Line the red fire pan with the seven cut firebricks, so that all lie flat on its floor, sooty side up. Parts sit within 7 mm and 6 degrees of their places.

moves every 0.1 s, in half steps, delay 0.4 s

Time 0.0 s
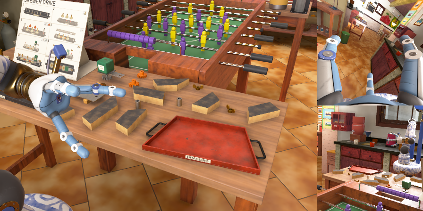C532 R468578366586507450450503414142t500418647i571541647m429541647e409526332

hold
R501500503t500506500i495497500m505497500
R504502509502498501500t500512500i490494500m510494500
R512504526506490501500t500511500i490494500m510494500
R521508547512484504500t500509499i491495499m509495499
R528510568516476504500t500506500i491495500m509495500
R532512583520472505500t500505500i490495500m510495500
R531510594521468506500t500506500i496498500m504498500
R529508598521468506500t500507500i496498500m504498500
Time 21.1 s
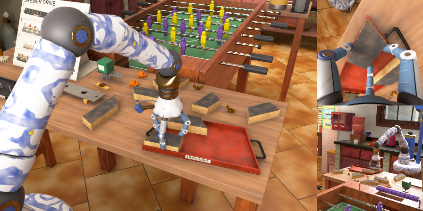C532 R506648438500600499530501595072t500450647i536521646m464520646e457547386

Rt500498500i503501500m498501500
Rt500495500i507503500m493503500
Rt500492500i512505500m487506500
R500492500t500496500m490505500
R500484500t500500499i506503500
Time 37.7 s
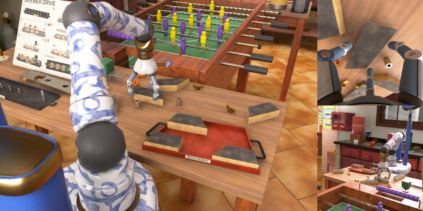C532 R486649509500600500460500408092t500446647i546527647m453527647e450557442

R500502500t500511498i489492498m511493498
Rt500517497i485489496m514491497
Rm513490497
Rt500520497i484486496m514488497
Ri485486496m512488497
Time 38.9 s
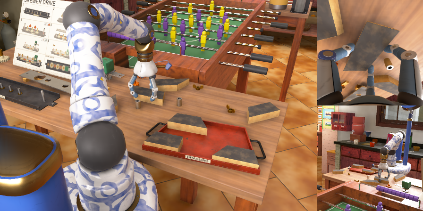C532 R485650509500600500460500408072t500452646i536523646m465522646e450557442

R530448471500498500500
R551458452i489485496m509486497
R570466437500498500500
R577474427500496500500
R582480422i490484496m508487497
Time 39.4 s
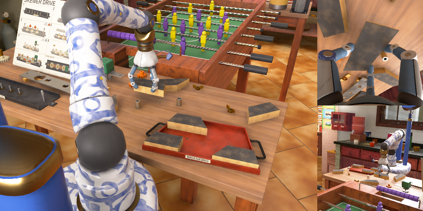C532 R487637507500600500460500408072t500451646i536522646m465521646e451551437

R583486423500496500500
R584492421497496501500
R584496421498496499500
R584502421500496500500i491484496m507486497
R584508421500496500500
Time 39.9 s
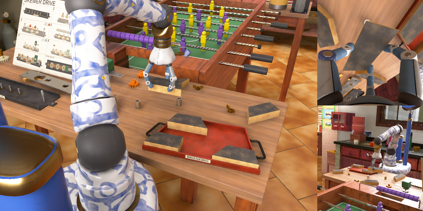C532 R507630489500600501463501407073t500451647i536522646m464521646e459541428

R585512424500496500500
R582516425
R582522425498496499500
R582524427
R573522436501496498500
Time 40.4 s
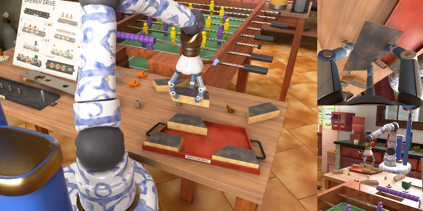C532 R529631469499600500466500406073t500450647i536521646m464520646e470538424

R561518446
R541512463
R521506481
R507500495
hold
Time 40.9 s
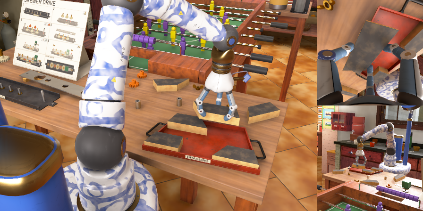C532 R550637451499600500470500405073t500450647i536521646m464520646e483540424

hold
hold
hold
R498504499
R497510496503498499500
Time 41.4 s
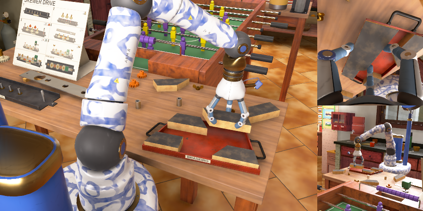C532 R554639447500600500470500405073t500450647i536521646m464520646e485541424

R497514496
R498514499
R497516501
R496516500
R496516498
R498516499
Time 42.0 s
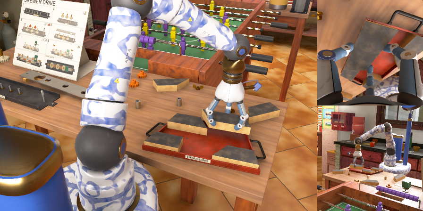C532 R554641446500600501471501404073t500450647i536521646m464520646e485541424

R501516503
R501514503
R501510503
R499508502
R499504502
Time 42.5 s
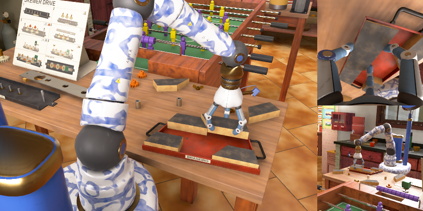C532 R553646447500600501470501404073t500450647i536521646m464520646e486543426

hold
hold
R502500501t500515498i493489498m505490498
R502502501t500505500i498496500m502497500
Rt500499500i501500500m499500500
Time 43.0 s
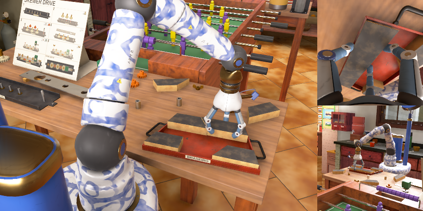C532 R553649447500600501470501405073t500450647i536521646m464520646e487543427

Ri501500500m499500500
Rt500498500i502500500m498500500
Rt500498500i503500500m498500500
Rt500494500i508502500m493503500
R500498500t500493500i514505500m486507500
R500492500t500496500i514506500
R500484500t500501500i507503500m494503500
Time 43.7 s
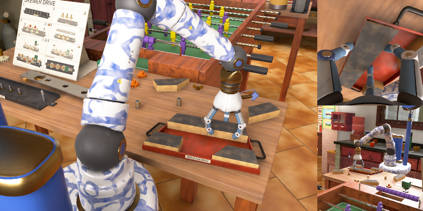C532 R553649447500600501470501404078t500447647i537524646m463522646e487543427

R502472501i500501500m499501500
R505464503500498500500m501500500
R519466512500492500500
R537474525500484500500i499499500
R562482542500472500500
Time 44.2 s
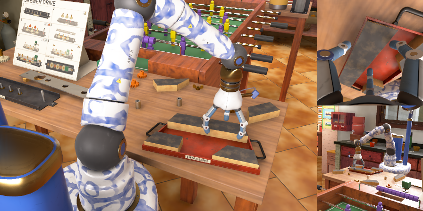C532 R553646447500600501471501404099t500443647i551529647m450528647e486542426

R580486554500464500500
R589492558500460500500
R592498562500460500500
R594506563501458498500
R590512561501460498500
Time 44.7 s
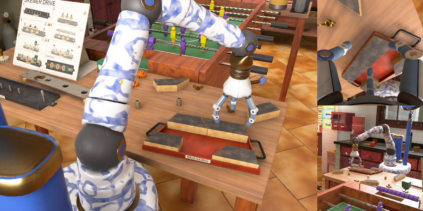C532 R565639455500600501489501401097t500444647i549528647m451528647e494548429

R582514555501464498500
R569514546503470499500
R545512531503480499500
R523508516503488499500
R508502506
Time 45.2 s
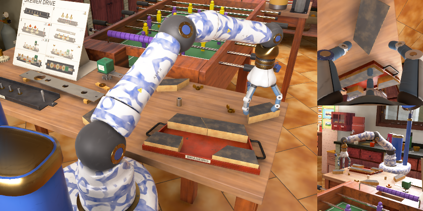C532 R588640471500600499524499403097t500444647i549528647m451528647e516570434

hold
hold
hold
R500514500
R502528501499498502500
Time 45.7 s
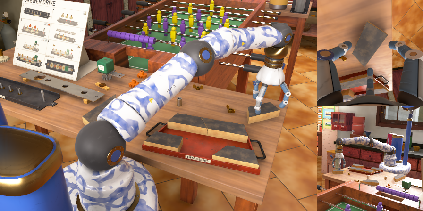C532 R594642475500600500534500406097t500444647i549528647m451528647e525581432

R502532501
R501528498t500502500i497499500m502499500
R498520499t500507500i492496500m507496500
R500514500t500511500i489494500m510494500
R500510500t500509500i490494500m510494500
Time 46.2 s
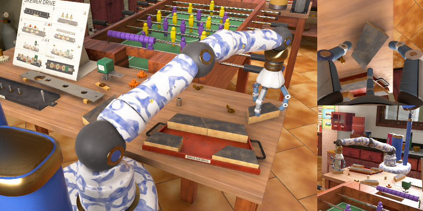C532 R595647475500600500535500406097t500444647i549528647m451528647e526583432

Rt500501500i495497500
Rt500504499i495496499
Rt500510498i490493498m510493498
Rt500515498i486490497m514490497
hold
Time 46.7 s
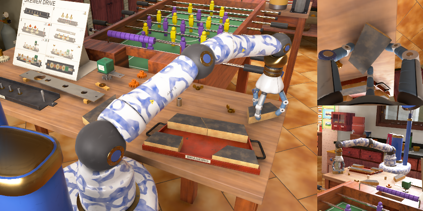C532 R594650475500600500535500406079t500450647i540524647m460524647e525583433

Rt500518498i485488497m513489497
Ri487487496m511489497
R500498500t500516498
R500492500i488486497m511488497
R500484500
R500468500i489485497m510488497
R499456497500498500500
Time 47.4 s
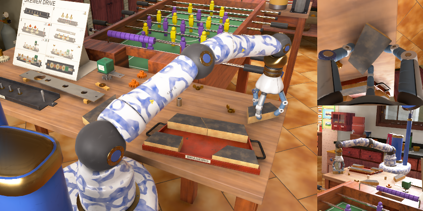C532 R595650475500600500535501406073t500452647i536523646m464523646e525583433

R494452490500488500500
R485458481500476500500
R471468465500456500500i490486496m508488497
R460476446499436502500
R451480437499422502500e441408484
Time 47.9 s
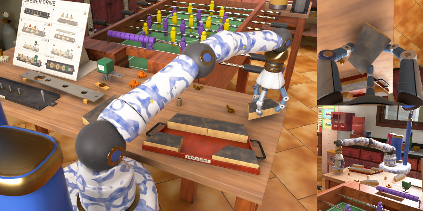C532 R595643474500600500536500407073t500451647i536522646m465522646e525580432

R448480434499418502500
R447482431499416502500t500518497i491485497m507488498
R447484431501416503500
R449486432501416503500
R449488432499414502500
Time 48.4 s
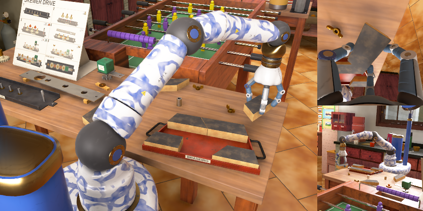C532 R586637463500600500578500437073t500451647i536522646m464521646e511558428

R449492432499416502500
R448496434499416502500i492486497m506488498
R449498432501416503500
R451500433501416503500
R451504433499416502500
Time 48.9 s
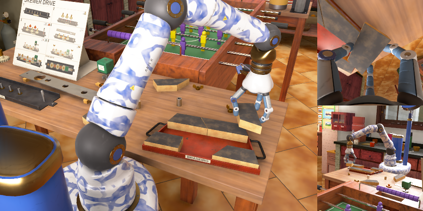C532 R572634445501600500600499508073t500450647i536521646m464521646e501541414

R450508435499416502500
R454508441499424502500
R463506450499436502500
R475504465499458502500
R487502482499478502500
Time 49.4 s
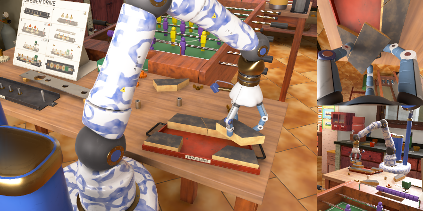C532 R559635428501600501566499575073t500450647i536521646m464520646e493531399

hold
hold
R500498500
hold
B500501500
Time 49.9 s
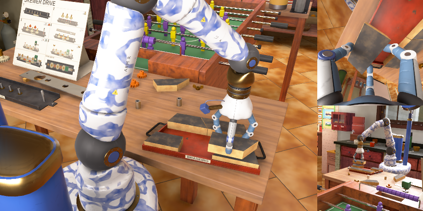C532 R552636418501600500530500595073t500450647i536521646m464520646e489529393

B501508500
B503522500
B506535500
B507542500
B507542500
B506535500
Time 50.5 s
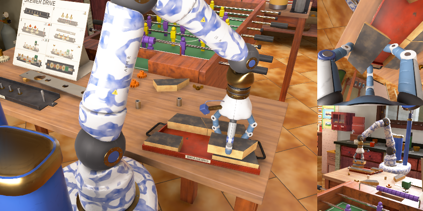C532 R551637419500600500530500595073t500450647i536521646m464520646e485529395

B504522500
hold
hold
hold
hold
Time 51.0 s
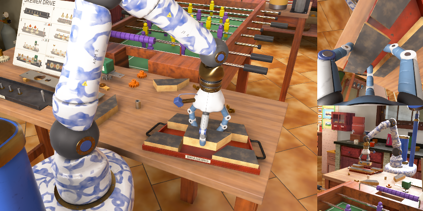C532 R532636429501600500530500595073t500450647i536521646m464520646e469529404

hold
hold
R504512502496500500500
R504526504494502499500
R504532504
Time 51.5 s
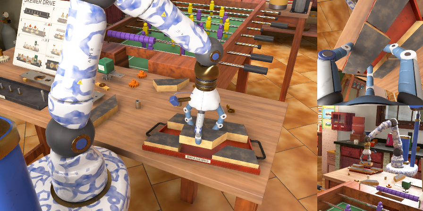C532 R532636429500600500530500595073t500450647i536521646m464520646e469529404

R500528500
R498526499
R498522499
R497518496
R495516493
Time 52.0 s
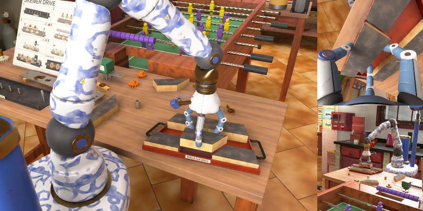C532 R533642430501600497531502595073t500450647i536521646m464520646e472530408

R496512494
R499508497i491486497m505488497
hold
hold
hold
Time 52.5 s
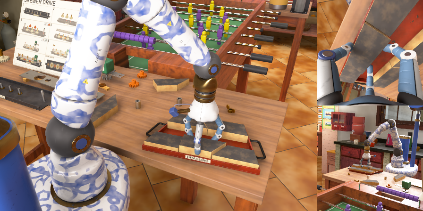C532 R532647429501600497531502595073t500450647i536521646m464521646e475531409

R499502497t500509499i495493499m503494499
Rt500499500i500500501m500500501
Ri501500500m499500500
Rt500498500i502500500m498500500
R500498500t500498500
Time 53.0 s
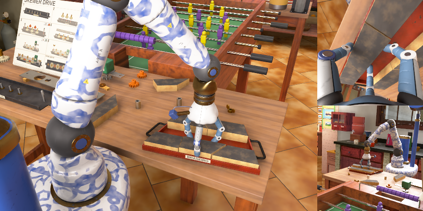C532 R532649429501600498531502595073t500450647i536521646m464521646e475532409

Rt500497500i503500500m497500500
Rt500492500i512505500m488506500
Rt500495500i514506499m486507500
R500492500t500498500i510505499m490505500
R500484500t500502500i503502500m497501500
R499472502i499500500m501500500
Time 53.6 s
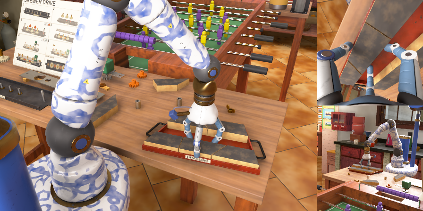C532 R532649429501600497531502595084t500444647i541524647m459524647e475532409

R493466505500496500500
R474468516499488502500
R449474530499478502500
R420478547499468502500
R401478560502458501500
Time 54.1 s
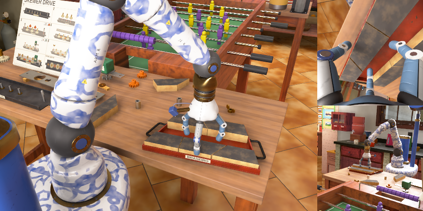C532 R532644429501600497530502595098t500443647i549528646m451529647e472530407

R390480568501452503500
R386482570501450503500
R386488570501450503500
R383492569503450504500
R382498570503450504500
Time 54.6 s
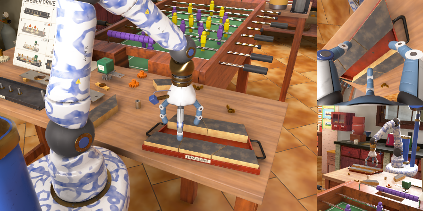C532 R511637442501600497500503600097t500443647i549528646m451529647e460526402

R384502571503450504500
R383508573501450503500
R385514572501450503500
R385518572503450504500
R386520570503452504500
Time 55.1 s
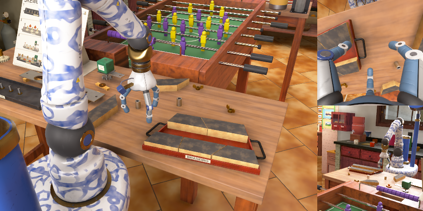C532 R480636460501600499456502590097t500443647i549528646m451529647e453525401

R398520565503458504500
R415518553501464503500
R444512535501476503500
R470508519502488501500
R490502506504496502500
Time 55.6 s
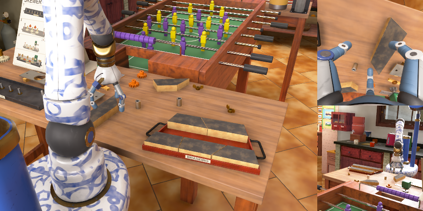C532 R451640478501600499423501564097t500443647i549528646m451529647e451528414

hold
hold
R500504500
R501516503
R501528503500498500500
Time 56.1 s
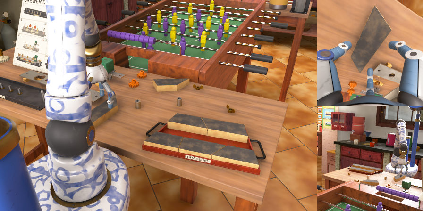C532 R443642483500600500416500554097t500443647i549528646m451529647e450530418

R499530502
R499526502t500502500i497498500m502498500
R500520500t500507500i492496500m507496500
R500516500500500500500t500511500i489494500m510494500
R500508500i489494500m510494500
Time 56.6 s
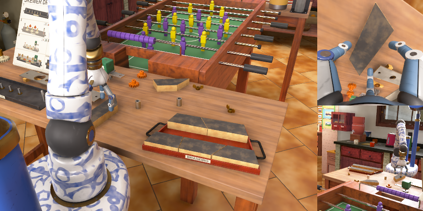C532 R443647483500600500415500553097t500443647i549528646m451529647e451531422

Rt500499500i499499500m502499500
Rt500504499i494495499m506496499
Rt500512498i487491497m513491497
Rt500517498i481488496m518488496
Rt500516497i484489496m515489496
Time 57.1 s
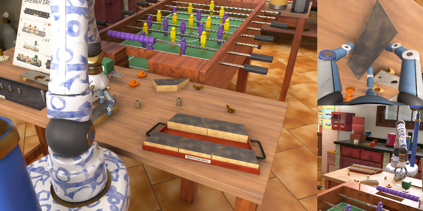C532 R442650483500600500415500553080t500450647i540524646m459524647e451532424

Rt500522496i485486496m516487496
Rm514487496
Rt500520497i484487495m517488495
R500492500
R500484500
R500468500i486486495m510488497
R503452499
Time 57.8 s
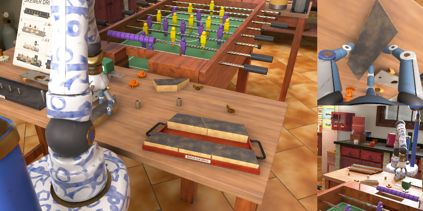C532 R443650483500600500415500553069t500452646i532522646m466523646e451532424

R509442496500504500500
R521442490500510500500i487485495m510487496
R547448479500524500500
R573458465498536499500
R596464456498546499500i488484495
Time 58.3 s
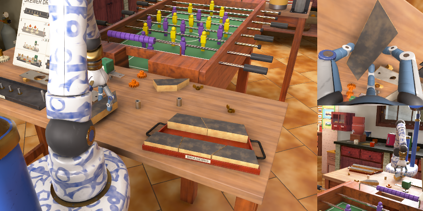C532 R443643483500600501416500554066t500452647i530523646m470522646e450529418

R605470452500550500500
R610476450500552500500
R614482447498554499500
R615492450498556499500i489483495m509487496
R616500451499556497500
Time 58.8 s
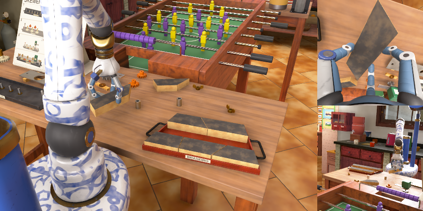C532 R460631475500600501434499575066t500451647i530523646m470521646e451526405

R614510452499554497500
R615516450498554499500
R614524452498554499500
R611530453499552497500
R599530458497546496500
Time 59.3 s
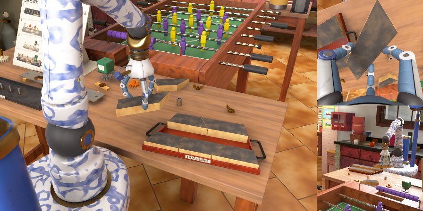C532 R490629462499600501478499598066t500451647i531522646m470521646e455526402

R583526464497540496500
R556518477499528497500i490483495m508487496
R529508488501514498500
R509502496
Rm507487497
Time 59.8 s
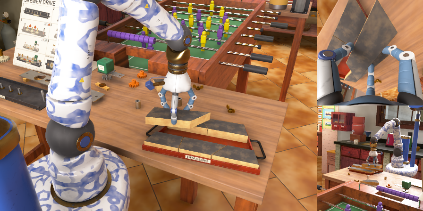C532 R518636450500600500523500597066t500451647i531522646m470521646e466529409

R500498500498500499500
hold
hold
R498506504499498502500
R497512505i490483495m506487497
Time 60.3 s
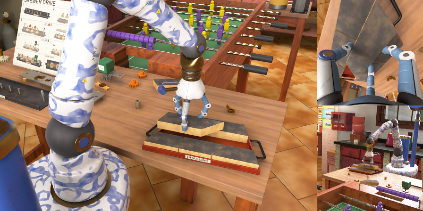C532 R524638448500600501532499595066t500450647i531521646m470521645e468530410

R500516504
R499514502
R498514499
R497514501
R500512500i490482495m505487497
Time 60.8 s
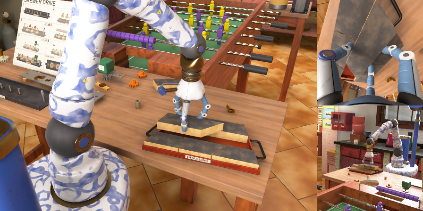C532 R524640448500600500532500595066t500450647i531521646m470520645e470530411

R500510500
hold
hold
Ri491482495m504487498
hold
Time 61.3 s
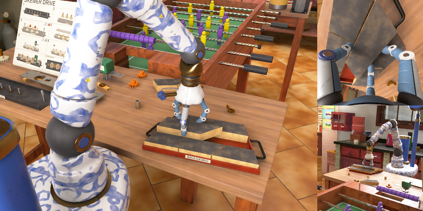C532 R524644448500600500532500595066t500450647i531521646m470520645e471531413

R500500500t500516498i491491497m503491499
Rt500506499i498495499m501497499
R500500500t500499500i501500500m500500499
Rt500499500i502500500m500501499
Rt500499500i502500500m499501500
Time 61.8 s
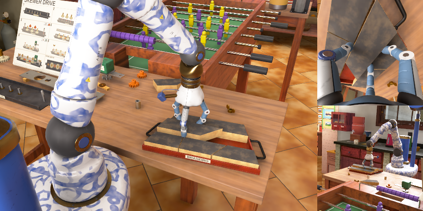C532 R524645449500600500532500595067t500450647i531521646m469520646e471531413

Rt500499500i503500500m498501500
Rt500493500i512505501m488505501
Rt500491500i515507501m484507501
Rt500495500
R500498500t500500499i507503500
